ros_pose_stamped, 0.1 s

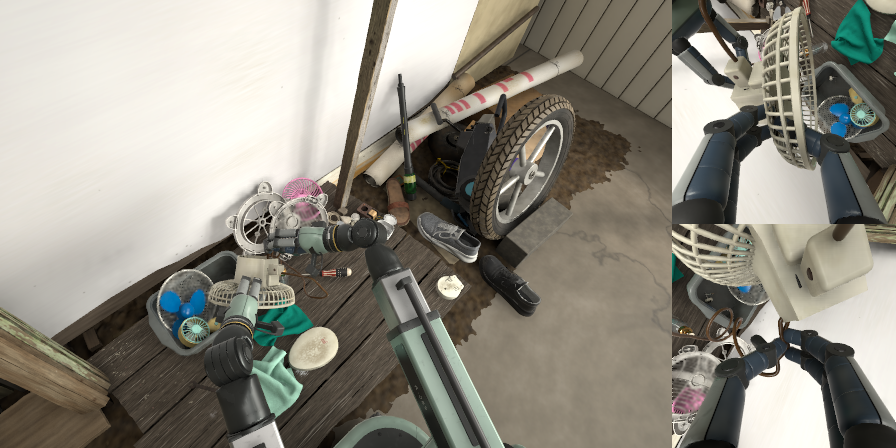R 677 -213 482, 69 51 -52, 29 46 84, 0, tips 0 -5 145, 12 7 146, -12 7 146. L 613 -89 508, 59 -50 -63, -25 63 -73, 0, tips 0 -2 140, 12 -18 148, -12 -13 145. Camera 250 83 1340, 36 -43 -82, -68 -72 8
right_pose: {position: {x: 0.6771, y: -0.2127, z: 0.4820}, orientation: {x: 0.313, y: 0.813, z: 0.413, w: 0.264}}
right_gripper: {position: 0.0000}
right_thumb: {thumb_x: 0.0000, thumb_y: -0.0053, thumb_z: 0.1448}
right_index: {index_x: 0.0115, index_y: 0.0072, index_z: 0.1457}
right_middle: {middle_x: -0.0115, middle_y: 0.0075, middle_z: 0.1461}
left_pose: {position: {x: 0.6128, y: -0.0892, z: 0.5079}, orientation: {x: -0.241, y: 0.871, z: -0.355, w: 0.239}}
left_gripper: {position: 0.0000}
left_thumb: {thumb_x: 0.0000, thumb_y: -0.0022, thumb_z: 0.1402}
left_index: {index_x: 0.0115, index_y: -0.0182, index_z: 0.1481}
left_middle: {middle_x: -0.0115, middle_y: -0.0129, middle_z: 0.1448}

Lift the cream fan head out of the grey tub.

right_pose: {position: {x: 0.6805, y: -0.2214, z: 0.4836}, orientation: {x: 0.317, y: 0.812, z: 0.410, w: 0.270}}
right_thumb: {thumb_x: 0.0000, thumb_y: 0.0280, thumb_z: 0.1202}
right_index: {index_x: 0.0115, index_y: -0.0196, index_z: 0.1297}
right_middle: {middle_x: -0.0115, middle_y: -0.0194, middle_z: 0.1306}
left_pose: {position: {x: 0.6083, y: -0.0830, z: 0.5102}, orientation: {x: -0.237, y: 0.875, z: -0.351, w: 0.235}}
left_thumb: {thumb_x: 0.0000, thumb_y: -0.0245, thumb_z: 0.1230}
left_index: {index_x: 0.0115, index_y: 0.0142, index_z: 0.1315}
left_middle: {middle_x: -0.0115, middle_y: 0.0089, middle_z: 0.1330}
